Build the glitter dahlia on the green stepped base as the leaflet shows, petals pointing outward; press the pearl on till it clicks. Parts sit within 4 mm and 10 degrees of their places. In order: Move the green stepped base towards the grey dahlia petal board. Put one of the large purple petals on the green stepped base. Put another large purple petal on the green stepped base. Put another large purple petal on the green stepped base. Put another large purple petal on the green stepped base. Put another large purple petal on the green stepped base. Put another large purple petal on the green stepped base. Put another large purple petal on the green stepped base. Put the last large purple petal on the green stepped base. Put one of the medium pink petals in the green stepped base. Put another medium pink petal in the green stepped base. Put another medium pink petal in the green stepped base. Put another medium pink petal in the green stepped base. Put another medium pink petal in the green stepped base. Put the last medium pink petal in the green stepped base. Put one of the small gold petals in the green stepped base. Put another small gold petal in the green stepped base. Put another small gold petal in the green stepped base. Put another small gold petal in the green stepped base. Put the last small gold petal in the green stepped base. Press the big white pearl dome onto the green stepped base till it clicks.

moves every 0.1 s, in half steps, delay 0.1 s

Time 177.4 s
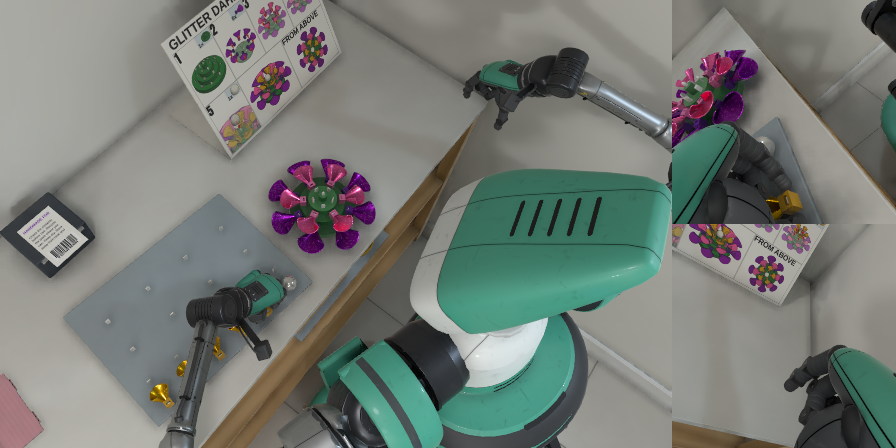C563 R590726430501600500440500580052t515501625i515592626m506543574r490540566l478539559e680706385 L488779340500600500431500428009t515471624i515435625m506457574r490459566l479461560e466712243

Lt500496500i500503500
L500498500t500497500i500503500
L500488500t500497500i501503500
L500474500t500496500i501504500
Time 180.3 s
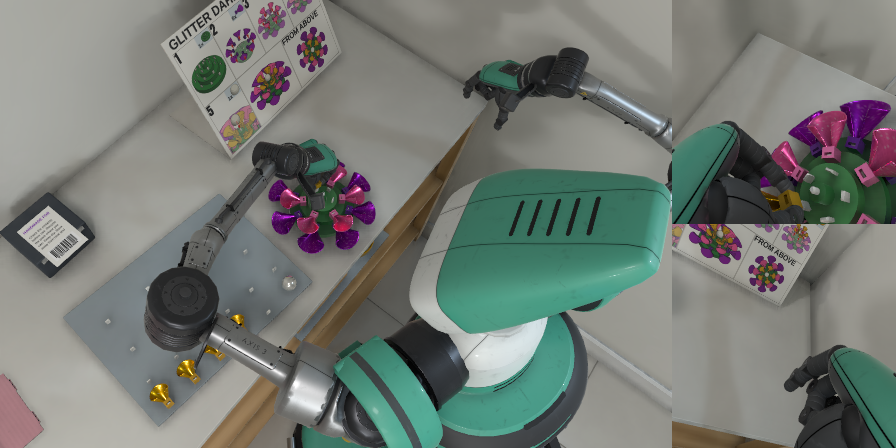C563 R590726430501600500440500580052t515501625i515592626m506543574r490540566l478539559e680707385 L511764405495600507422500437002t515465624i516441625m507455562r490458556l478458551e462697313

L499504498
L499504498
L500508500
L500510500
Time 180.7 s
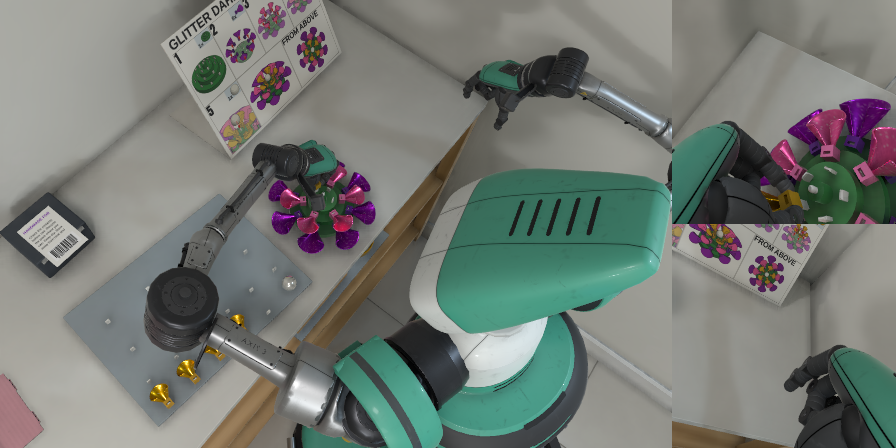C563 R590726430501600500440500580052t515501625i515592626m506543574r490540566l478539559e680707385 L511765405495600506423500437002t515465624i516441625m507455562r490458556l478458551e462697314

L500512500
L500514500
L500516500
L499514498
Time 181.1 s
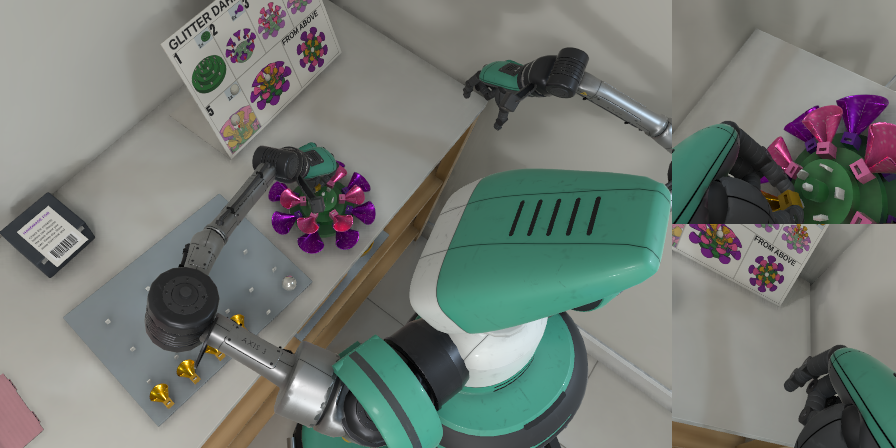C563 R590726430501600500440500580052t515501625i515592626m506543574r490540566l478539559e680707385 L511768405495600506423500437002t515465624i516441625m507455562r490458556l478458551e462699314

L499510498
hold
hold
L500504500
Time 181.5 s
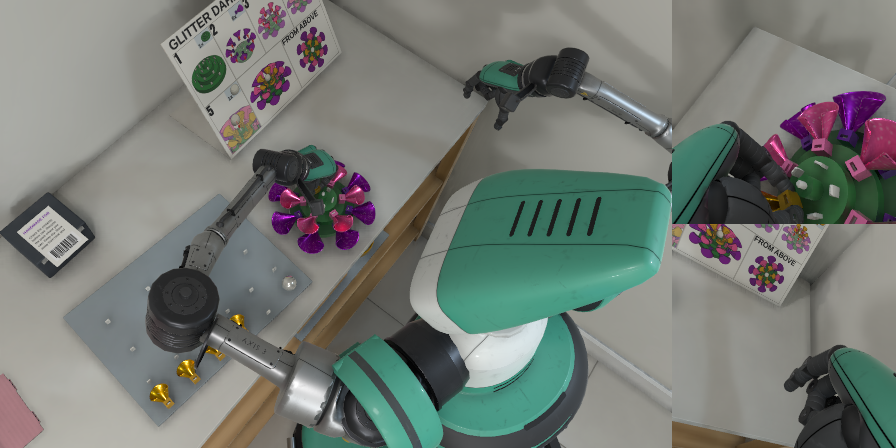C563 R590726430501600500440500580052t515501625i515592626m506543574r490540566l478539559e680707385 L511769405495600507423501437002t515465624i516441625m507455562r490458556l478458551e461699314

hold
hold
hold
hold
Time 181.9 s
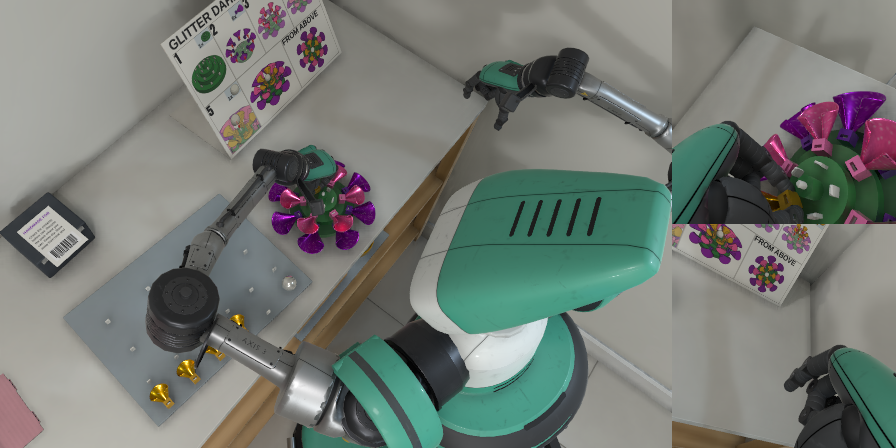C563 R590726430501600500440500580052t515501625i515592626m506543574r490540566l478539559e680707385 L511769405495600506423500437002t515465624i516441625m507455562r490458556l478458551e462699314

Lt501492498i501508498
Lt500497499i500503499
Lt500501500i500499500
Li500499500
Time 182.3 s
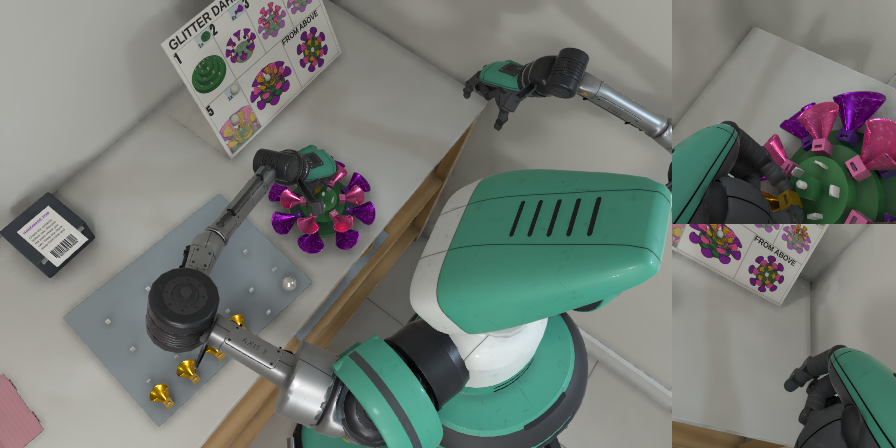C563 R590726430501600500440500580052t515501625i515592626m506543574r490540566l478539559e680707385 L511769405495600507423500437002t515465624i516440625m507455562r490458556l478458551e462699314

Lt500502500i500498500
Lt500502500
L500502500t500502500
L500498500t500502500
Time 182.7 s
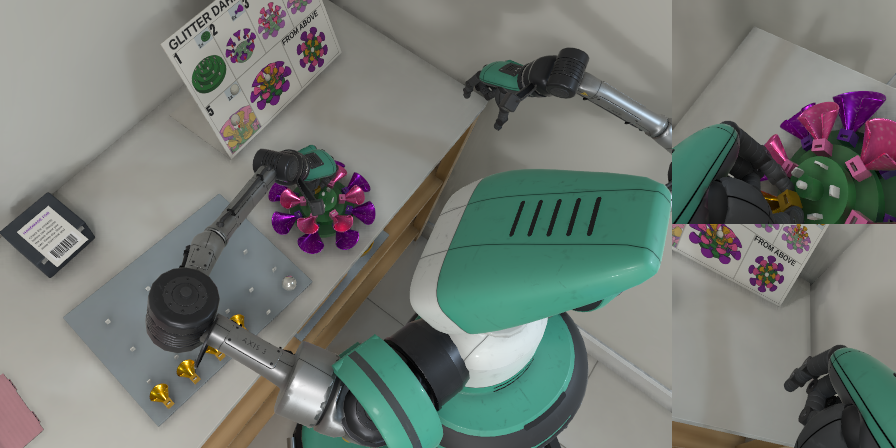C563 R590726430501600500440500580052t515501625i515592626m506543574r490540566l478539559e680707385 L511769405495600507423500437004t515466624i516439625m507455562r490458556l478458551e462699314

L500490500t500502500i499498500
L500478500e502480495
L501468497t500502500i499500500m500500502r500501504l500501501e503478496
L499462494i500500501m500501507l501502505
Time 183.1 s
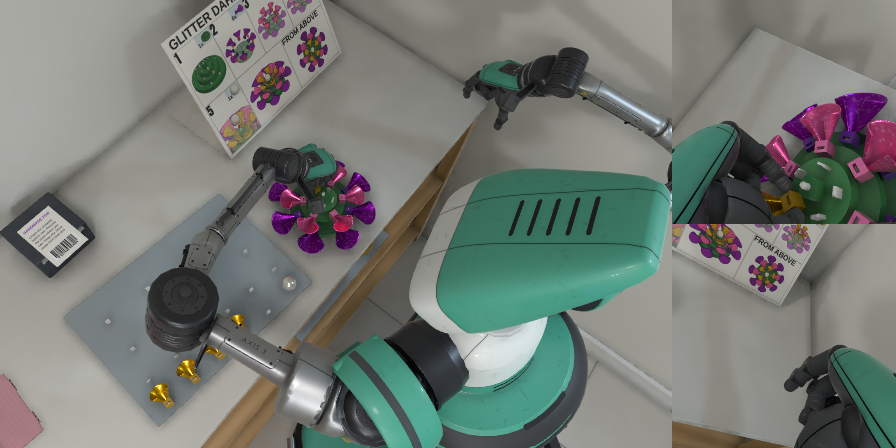C563 R590726431501600500440500580052t515501625i515592626m506543574r490540566l478539559e680706385 L511766405495600506423500437007t515468624i515437625m507455562r490458556l478458551e462696313

L494466483m500501505r501503504l500501504
L480470458498498501500t500500501m500501507r500501505l501502504
L468480429497496499500m500500505l501502503
L454488398496494497500m500500505r500499503l501501503e472500394
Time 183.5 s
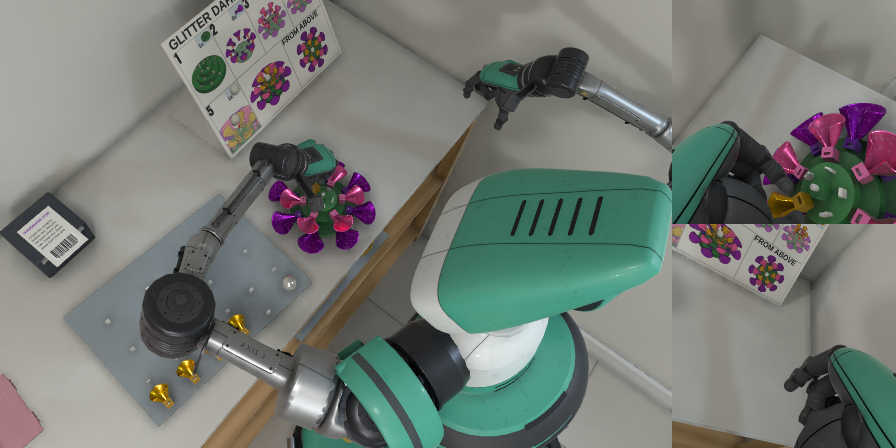C563 R590726431501600500440500580052t515501625i515592626m506543574r490540566l478539559e680706385 L508760399495600506423500436008t515470624i515437626m507457570r490460563l478461556e459694304

L445494375496494497500r500500502e476508370
L440498365496494497500r500500502l500500501e486516349
L441500362495494498500m500500501l500500501
L441500362495494498500
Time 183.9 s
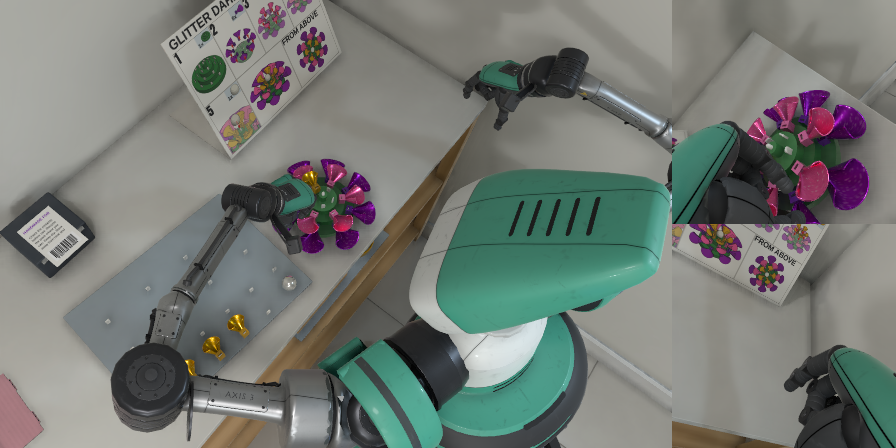C563 R590726431501600500440500580052t515501625i515592626m506543574r490540566l478539559e680706385 L497758374496600505426501433007t515469625i515437626m507457573r490460566l479461559e456698274

L441502362494494496500
L440500365494494496500
L441500366494494496500
L448508381495496498500
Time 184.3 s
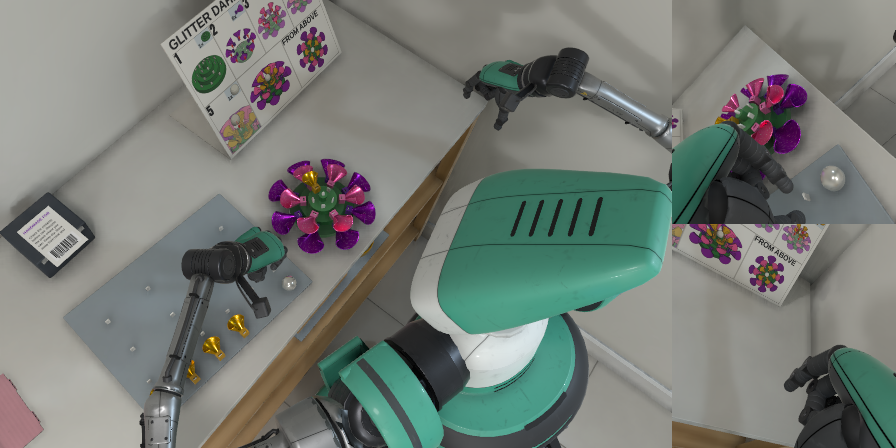C563 R590726430501600500440500580052t515501625i515592626m506543574r490540566l478539559e681706385 L485758346498600502429501429007t515469625i515437626m507457574r490460566l479461559e466710243

L457516401495496498500e566550424
L472526436e543532455
L484534466e525518477
L491540486
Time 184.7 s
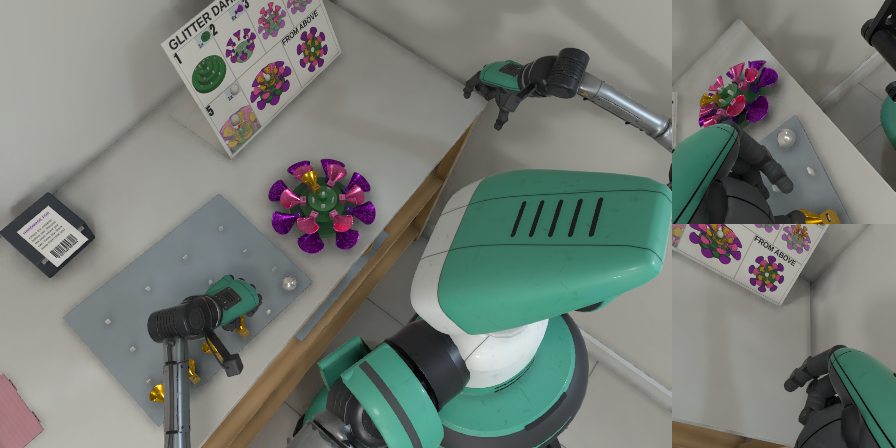C563 R590726430501600500440500580052t515501625i515592626m506543574r490540566l478539559e680706385 L477762329500600501431500427007t515469625i515437626m507457574r490460566l479461559e477717232

L496538495
L499532498
L500522500
L500512500
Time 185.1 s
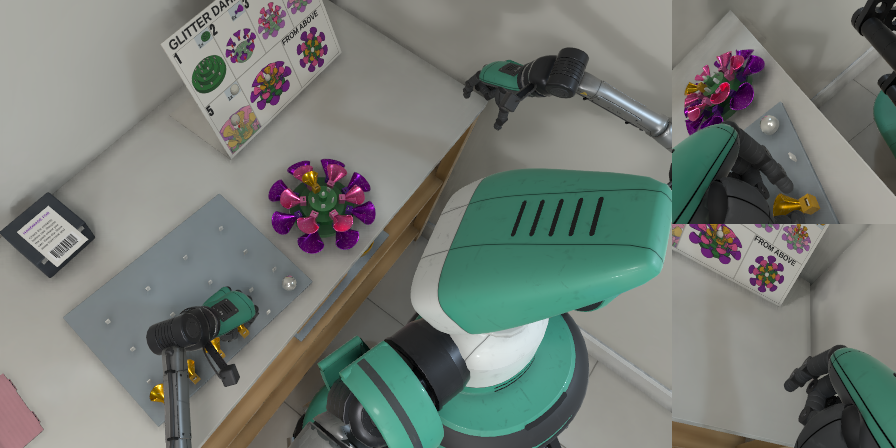C563 R590726430501600500440500580052t515501625i515592626m506543574r490540566l478539559e681706385 L476769328500600500431500428007t515469625i515437626m507457574r490460566l479461559e477717232

hold
hold
hold
L504508503t501503500i500497500
L505518506
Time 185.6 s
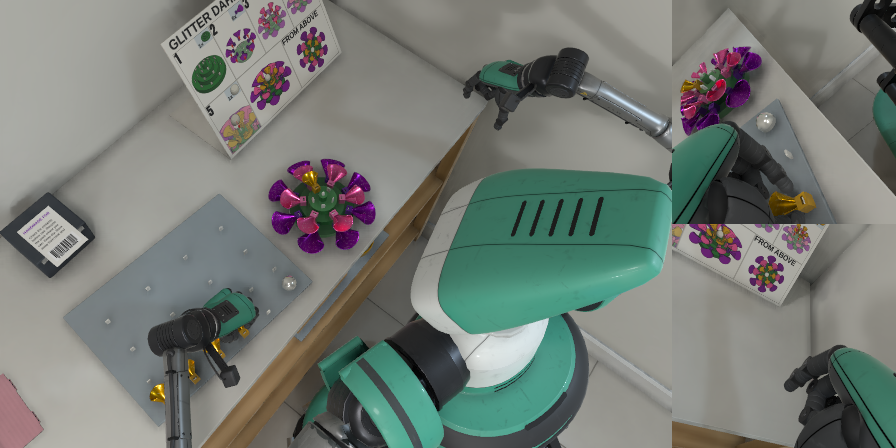C563 R590726430501600500440500580052t515501625i515592626m506543574r490540566l478539559e681706385 L476771328499600500431500428007t515469625i515437626m507457574r490460566l479461559e476717232

L505528506
L504532505t500501500
L504528503
L502520499
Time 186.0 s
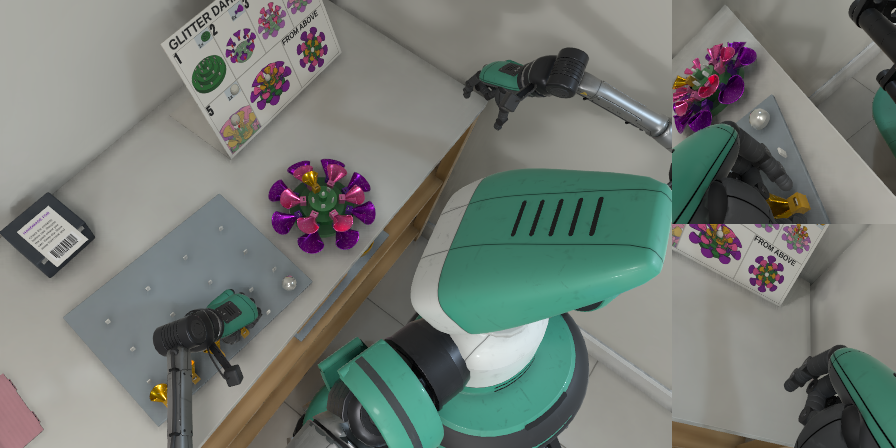C563 R590726430501600500440500580052t515501625i515592626m506543574r490540566l478539559e681706385 L478777329500600500431499428011t515472625i515434626m507457574r490460566l479461559e475716233

L500510500
hold
L500500500500502500500
hold
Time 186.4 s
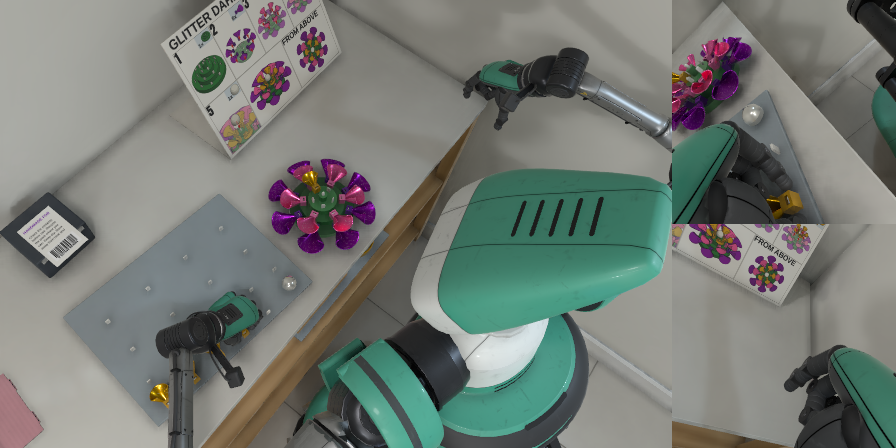C563 R590726430501600500440500580052t515501625i515592626m506543574r490540566l478539559e681706385 L478778329500600500431500428011t515472625i515435626m507457574r490460566l479461559e475716233

hold
Lt500496500i500504500
Lt500494500i500507500
Lt500494500
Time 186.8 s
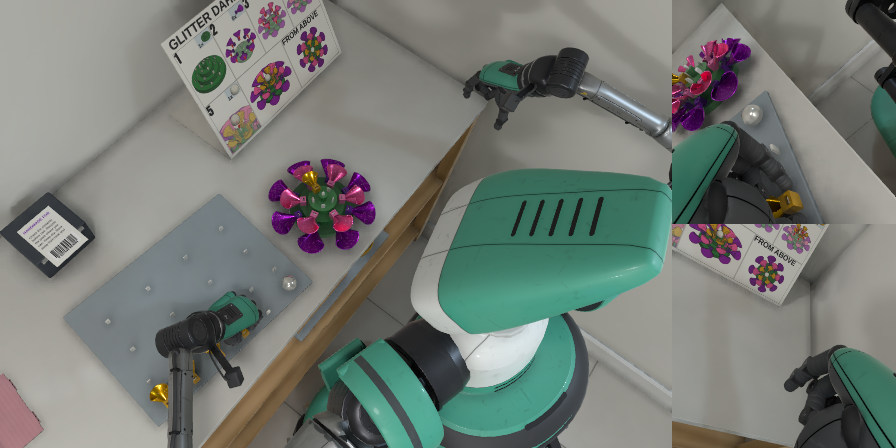C563 R590726430501600500440500580052t515501625i515592626m506543574r490540566l478539559e681706385 L478778329500600500430500428007t515469625i515437626m507457574r490460566l479461559e475716233

Lt500494500i501508500
Lt500496500i501507500
Lt500496498i501506498
Lt501491497i502509496m500500498r500500498l500499499
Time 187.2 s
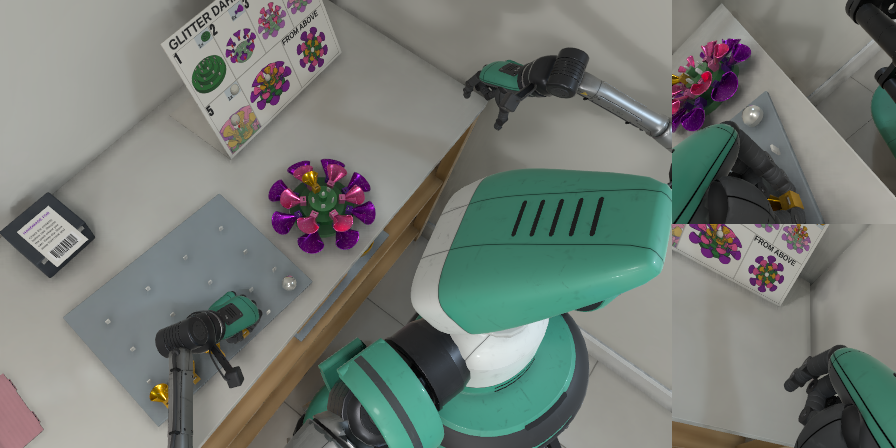C563 R590726430501600500440500580052t515501625i515592626m506543574r490540566l478539559e681706385 L478778329500600500430500428003t515467625i516442627m507457574r490460566l479461559e475716233

Lt501487495i502512494m500500497r500500497l501500497
L500498500m500500497r500500497l501499497
L500488500i502512496m500500497r500500497
L500474500m500500497r500500497l501499498
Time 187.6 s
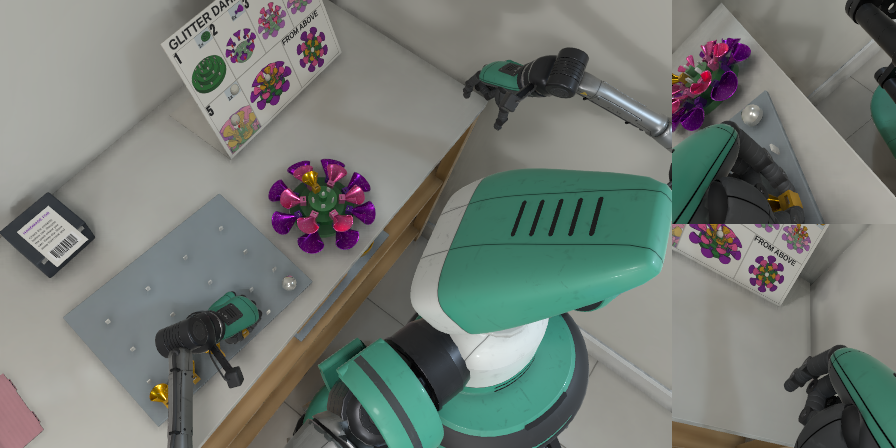C563 R590726430501600500440500580052t515501625i515592626m506543574r490540566l478539559e681706385 L477778329500600500430500428001t515466624i516442625m507456571r490460563l479460556e475716233

L500454500m500500497r500500497l500500498
L501440502
L503434505500502500500t501489497m500500497r500499497l500500498
L507436514500506500500e485496516
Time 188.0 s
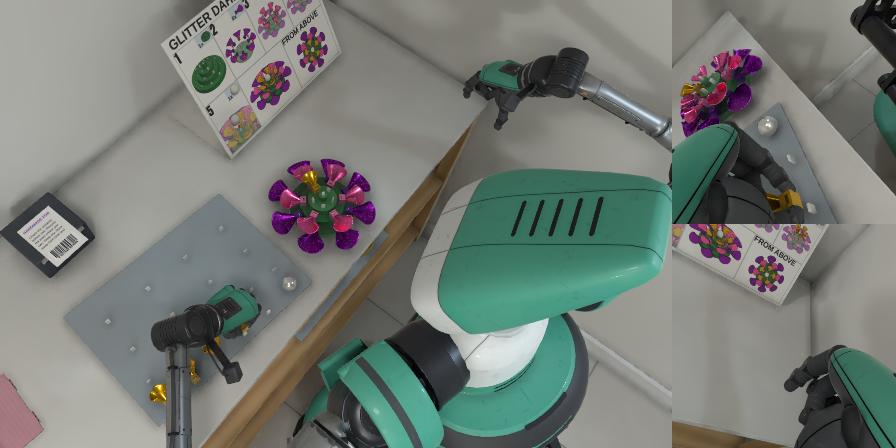C563 R590726430501600500440500580052t515501625i515592626m506543574r490540566l478539559e681706385 L478767329499600500430500428001t515465624i516442626m507456567r490460559l479460554e475716233

L520448537500520500500m500500497r500499497l500499498e461484543
L533464564500532500500e438462574
L545480589503546501500m500499497r500499498l500499499
L552492604503554501500
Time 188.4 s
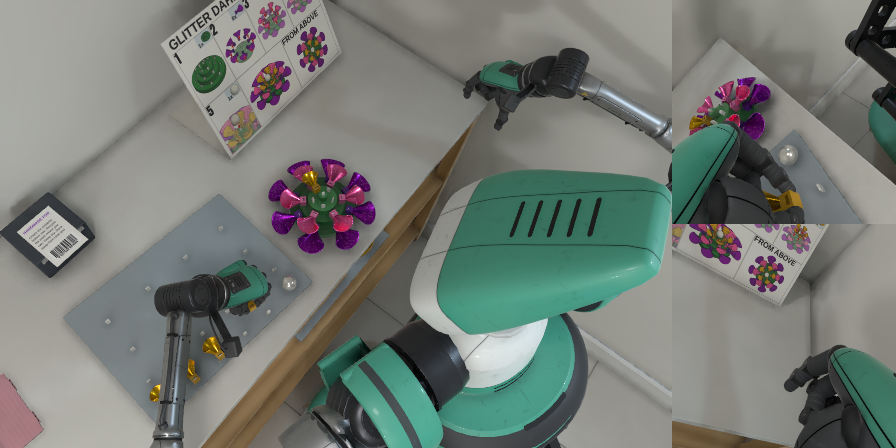C563 R590726430501600500440500580052t515501625i515592626m506543574r490540566l478539559e680706385 L484758341499600501417500445002t515466624i516442626m507456564r490459557l478459552e464708247

L558500612503558501500
L559502614504558500500t502488497r499499499l500499499e461448669
L559500614506558499500e483462670
L559500614504560500500e503474669
